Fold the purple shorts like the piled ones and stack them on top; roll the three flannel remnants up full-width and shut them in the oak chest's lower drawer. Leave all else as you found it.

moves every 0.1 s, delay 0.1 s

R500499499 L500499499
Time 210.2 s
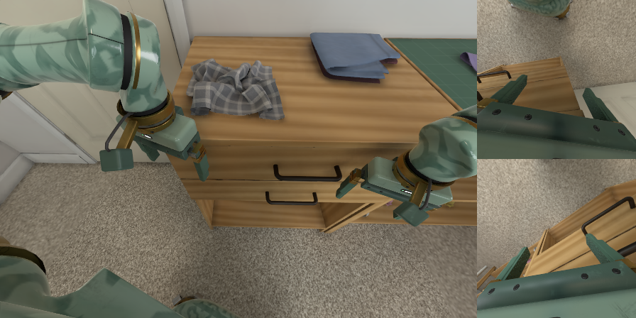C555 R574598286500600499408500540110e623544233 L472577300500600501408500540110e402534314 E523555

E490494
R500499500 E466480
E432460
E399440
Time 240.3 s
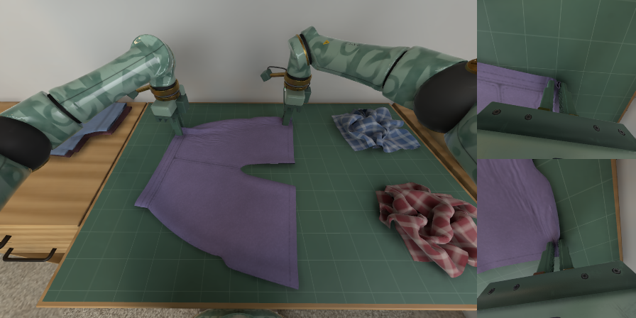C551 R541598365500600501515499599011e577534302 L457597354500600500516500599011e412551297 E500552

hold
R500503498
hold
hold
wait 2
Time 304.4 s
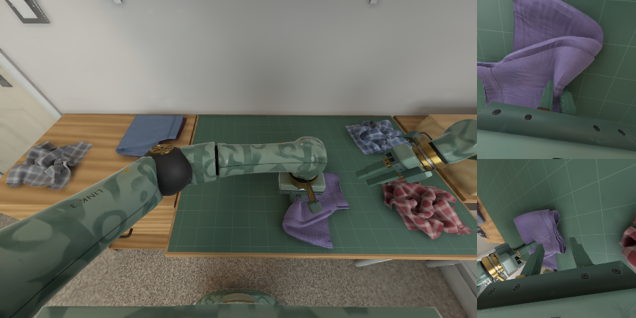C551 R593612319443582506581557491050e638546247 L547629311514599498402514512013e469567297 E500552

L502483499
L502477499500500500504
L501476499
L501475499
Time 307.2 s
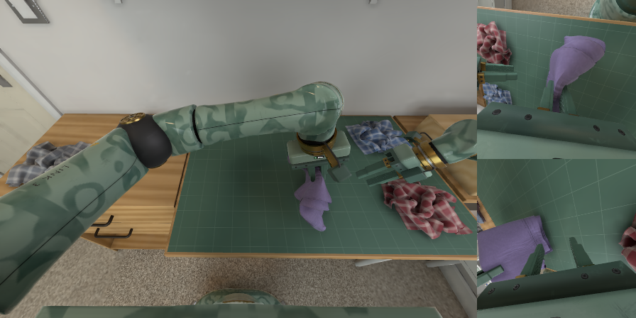C551 R593613319443582506581557491050e638546247 L552595311534594498406534505012e462555303 E500552

hold
hold
hold
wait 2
L497490502500499497500
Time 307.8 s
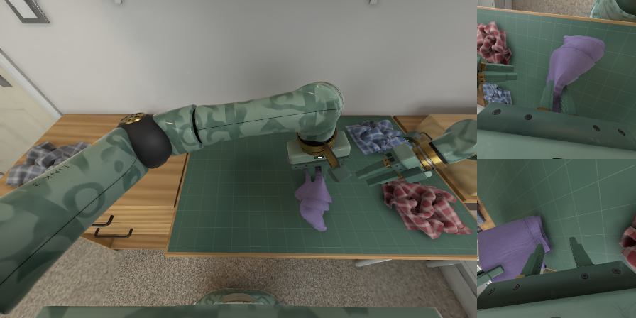C551 R593613319443582506581557491050e638546247 L552595311534594498406534505012e462555303 E500552

L495481505500498495500
L493476507500498494500
L494476507500498493500
L494476507500498493500
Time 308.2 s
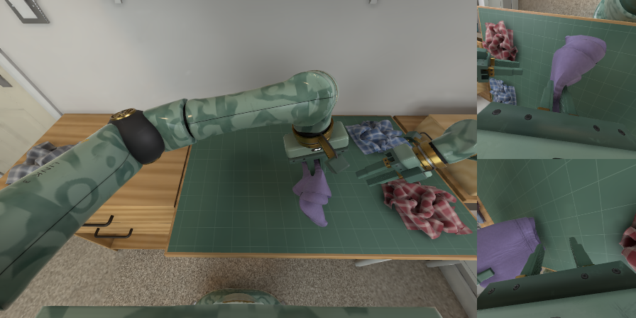C551 R593613319443582506581557491050e638546247 L551589313539592499408539503012e459553305 E500552

L493478509500498494500
L491485515500499495500
L489493522499499496500
L487497526499499497500
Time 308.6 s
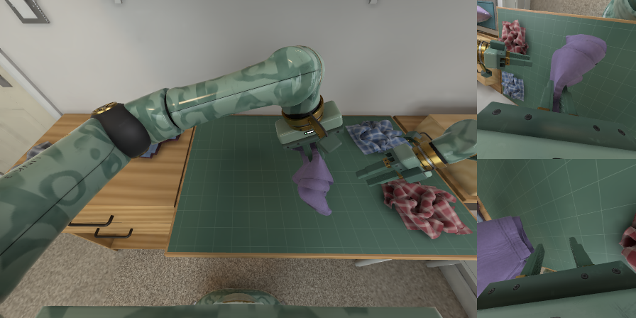C551 R593613319443582506581557491050e638546247 L548581317547588500412547501012e453552306 E500552

L487498527500500497500
L487498527501500497500
L487498526501500497500
L487497526501500497500
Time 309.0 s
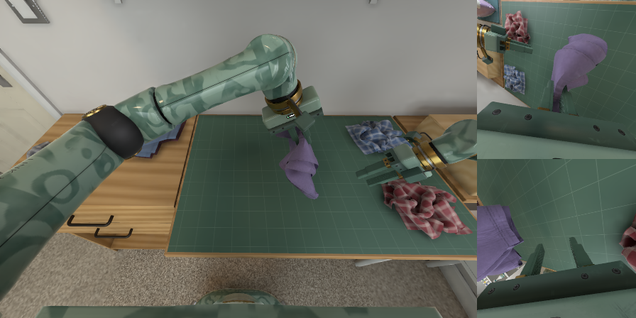C551 R593613319443582506581557491050e638546247 L542580328551586499414551500012e448553306 E500552

L487497526500500497500
L487497526500499497500
L487498526500499497500
L487498526501500497500
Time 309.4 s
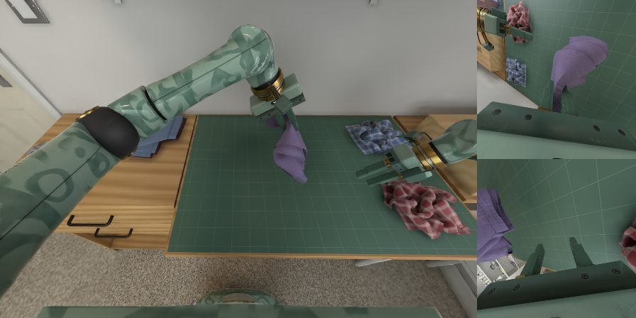C551 R593613319443582506581557491050e638546247 L537580339554584499416554500012e446553306 E500552

L488498524501500497500
L492498516
hold
hold
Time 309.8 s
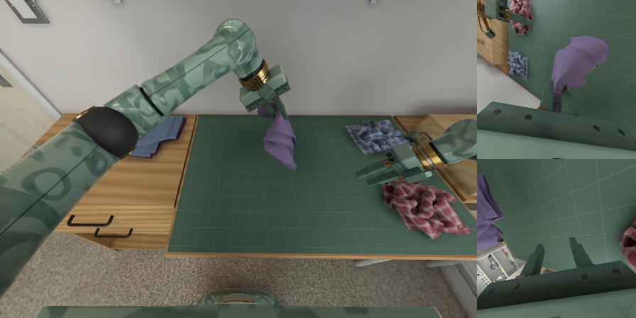C551 R593613318443582506581557491050e638546247 L532579349557582500418557500012e445553306 E500552

hold
hold
hold
B501504500
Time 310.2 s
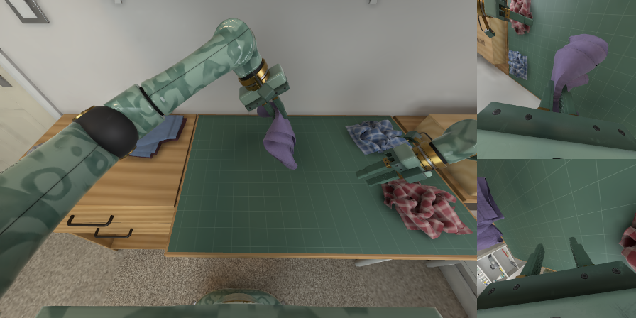C551 R593613319443582506581557491050e638546247 L532579349557582500418557500012e445553307 E500552

B503512500
B506522500
B508532500
B510541500
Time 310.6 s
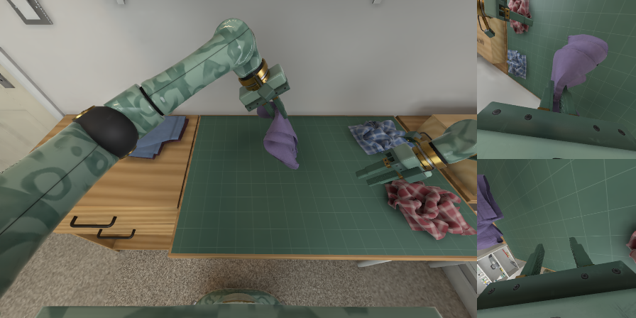C551 R593613319443582506581558491050e638546247 L532579349557582500418557500012e445553307 E500552

B512549500
B515556501
B516561501
B517566500
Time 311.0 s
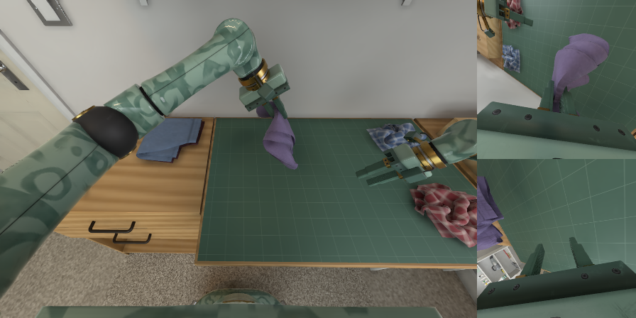C551 R593613319443582506581558491050e638546247 L532579349557582500418557500012e445553307 E500552

B517568500
B518568500
B517567501
B516565501
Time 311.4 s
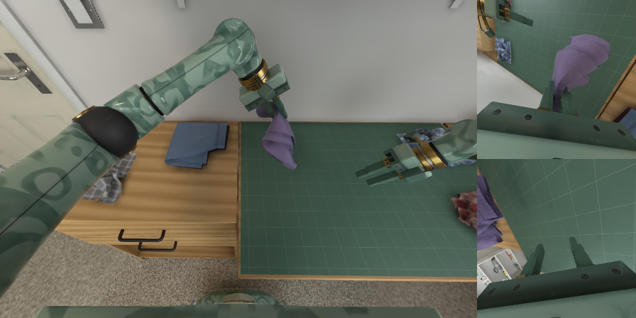C551 R593613319443582506581557491050e638546247 L532579349557582500418557500012e445553307 E500552

B515561500
B515556500
B513548500
B510540500
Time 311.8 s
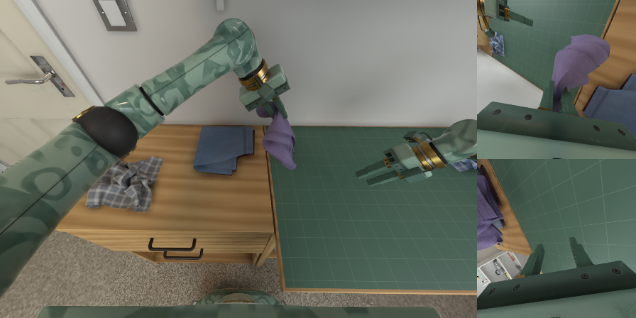C551 R593612319443582506581557491050e639546247 L532579349557582500418557500012e446553307 E500552

B508531500
L501498498 B505521501
B503511500
hold
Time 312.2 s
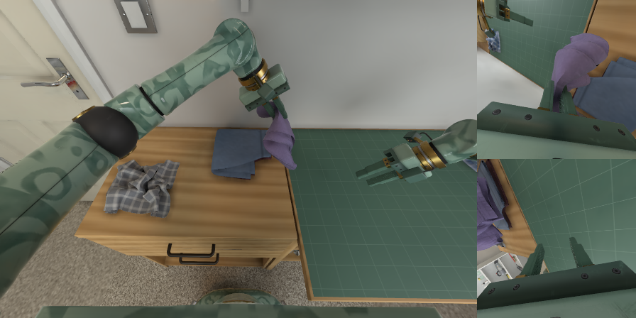C551 R593612318443582506582557491050e639546247 L532579349557582500418557500012e446553307 E500552

hold
hold
hold
hold
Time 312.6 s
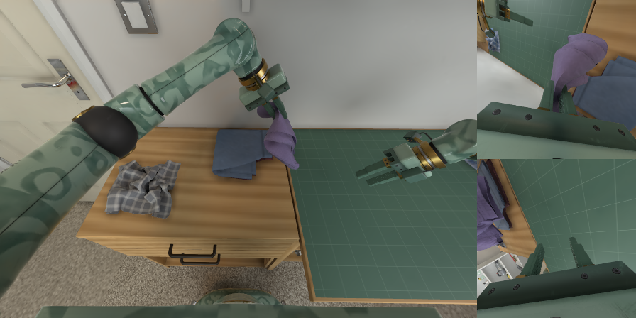C551 R593613319443582506581557491050e638546247 L532579349557582500418557500012e445553307 E500552

hold
hold
hold
hold
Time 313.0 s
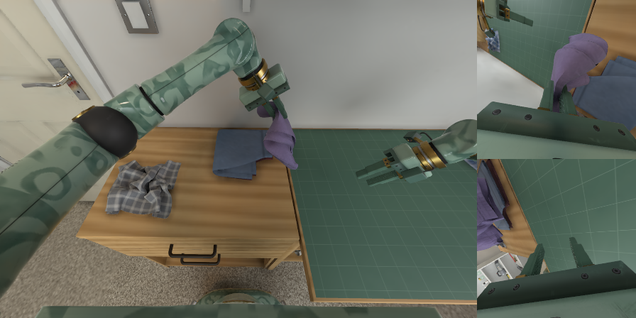C551 R593613319443582506581557491050e638546247 L532579349557582500418557500012e445553307 E500552

hold
hold
hold
hold
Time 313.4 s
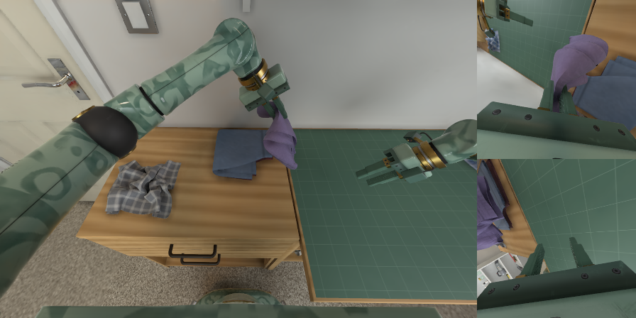C551 R593613319443582506581557491050e638546247 L532579349557582500418557500012e445553307 E500552

hold
hold
hold
hold
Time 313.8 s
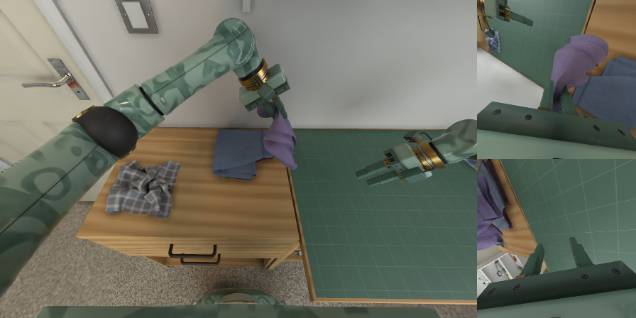C551 R593613319443582506581557491050e638546247 L532579349557582500418557500012e445553307 E500552

hold
hold
hold
hold
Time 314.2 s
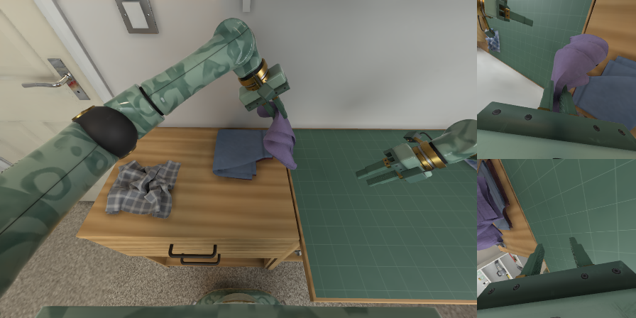C551 R593613319443582506581557491050e638546247 L532579349557582500418557500012e445553307 E500552

hold
hold
hold
hold
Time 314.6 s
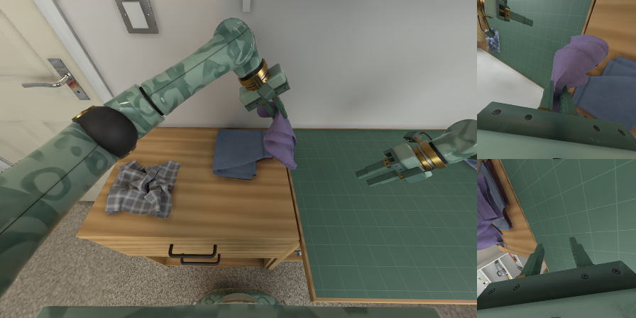C551 R593613319443582506581557491050e638546247 L532579349557582500418557500012e445553307 E500552

hold
hold
hold
hold
